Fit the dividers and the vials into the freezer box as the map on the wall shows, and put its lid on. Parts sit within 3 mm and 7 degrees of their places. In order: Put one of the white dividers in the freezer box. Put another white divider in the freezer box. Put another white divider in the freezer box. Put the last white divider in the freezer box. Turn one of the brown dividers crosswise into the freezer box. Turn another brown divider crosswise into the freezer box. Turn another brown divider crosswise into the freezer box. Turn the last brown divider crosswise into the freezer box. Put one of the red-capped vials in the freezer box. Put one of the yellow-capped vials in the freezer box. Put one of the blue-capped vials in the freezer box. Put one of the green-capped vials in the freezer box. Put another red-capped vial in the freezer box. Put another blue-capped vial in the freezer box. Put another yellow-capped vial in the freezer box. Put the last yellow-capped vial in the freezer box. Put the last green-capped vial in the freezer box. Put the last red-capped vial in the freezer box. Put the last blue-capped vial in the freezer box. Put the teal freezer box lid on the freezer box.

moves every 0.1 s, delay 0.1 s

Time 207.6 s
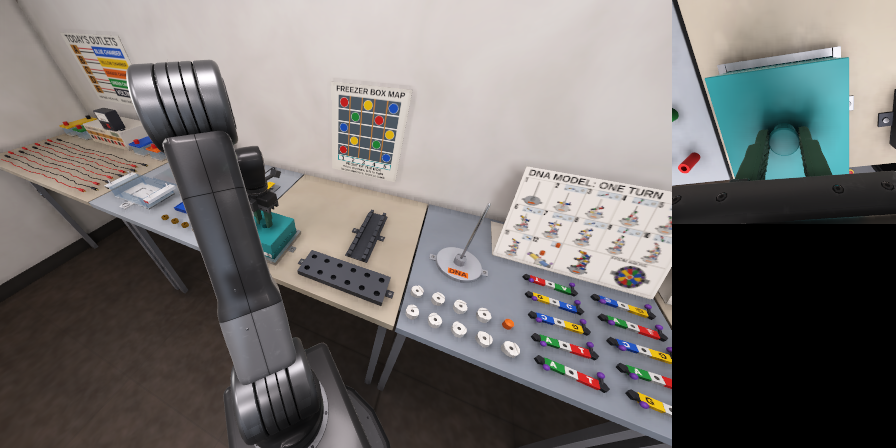C542 R439641406498600501589502454030e453526333

R500498499
R500499499
R500498499500500500500
hold
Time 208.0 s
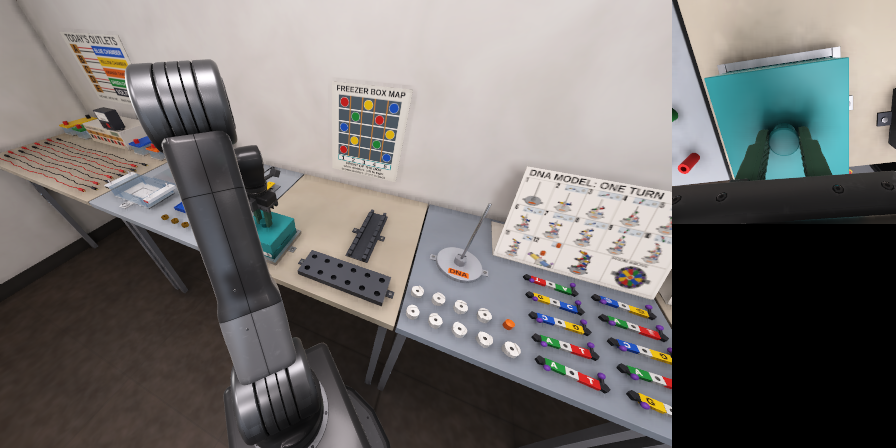C542 R439640406499600500589501454030e453526333

R500499499500500500522
R500499499500500499500
hold
hold
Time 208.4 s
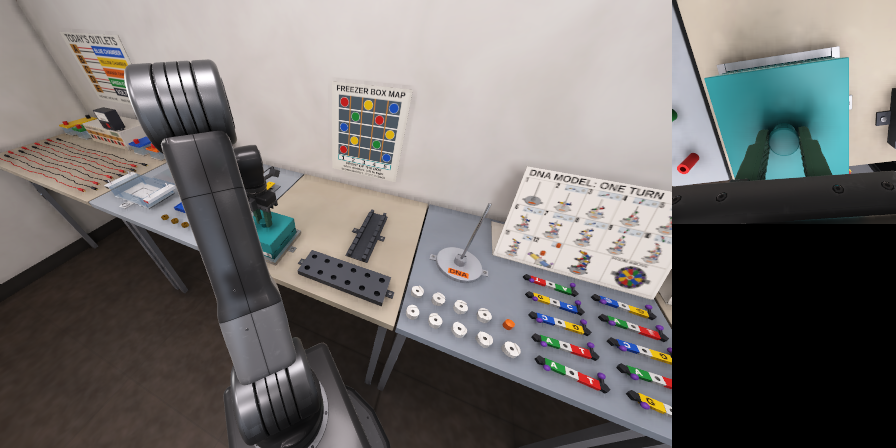C542 R439640406500600500589500454030e453526333

hold
hold
hold
R501494499
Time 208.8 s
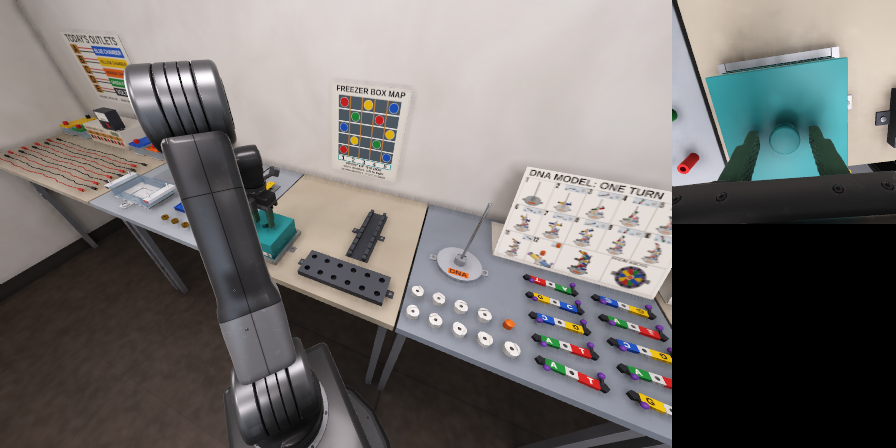C542 R439640406500600500589500454052e453526333

R501485499500500500540
R501472498500500500540
R501459497500500500537
R502452491
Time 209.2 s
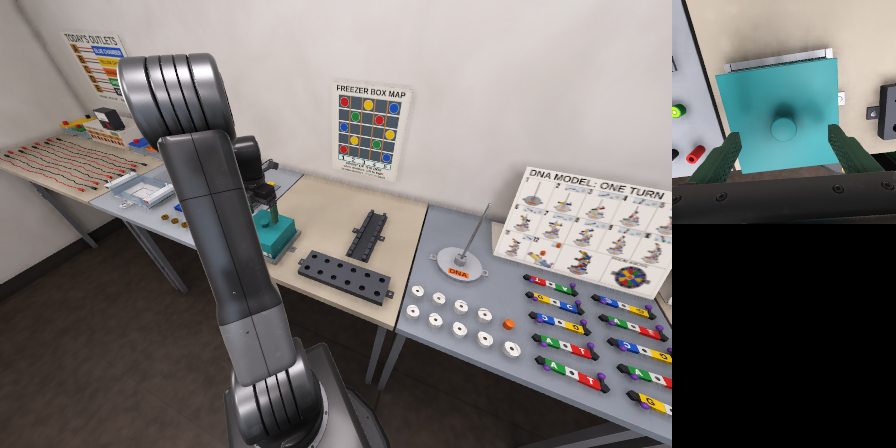C542 R440631406500600500589500454103e455524330

R505453482
R507460476
R508470474
R507480477
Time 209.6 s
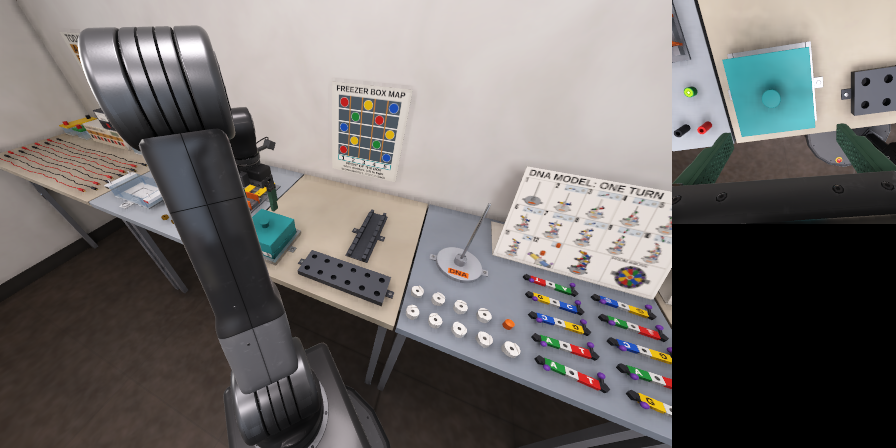C542 R442612398500600501589500454110e460517317

R505488482
R503494489
R501497496
hold
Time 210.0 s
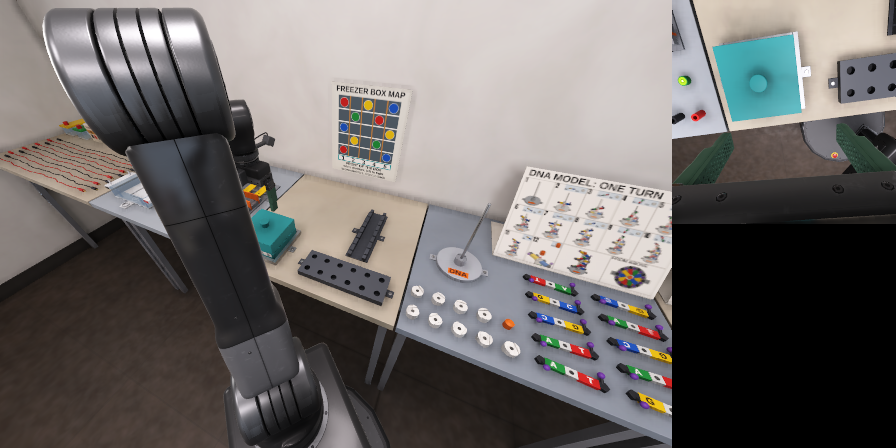C542 R444608392500600500589500454110e463514308

hold
hold
hold
hold
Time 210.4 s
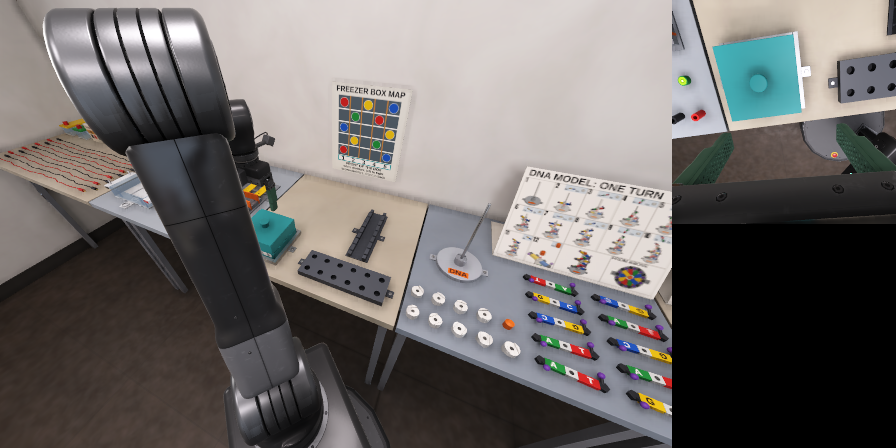C542 R444608392500600500589500454110e463514308

hold
hold
hold
hold
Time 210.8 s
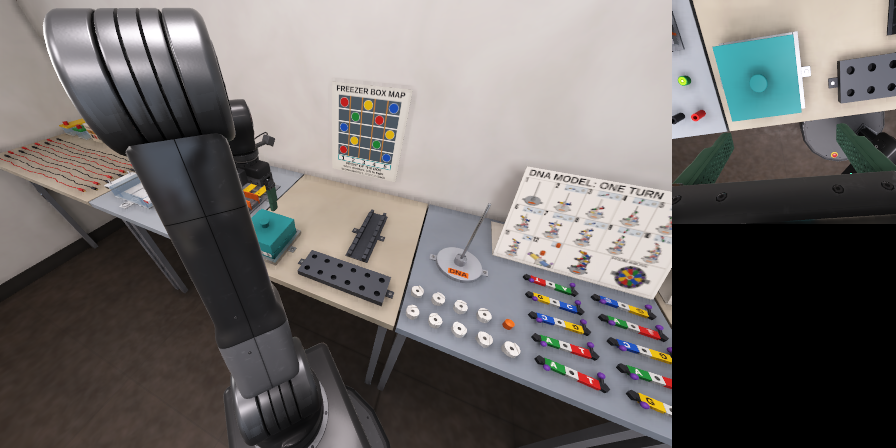C542 R444608392500600500589500454110e463514308

done
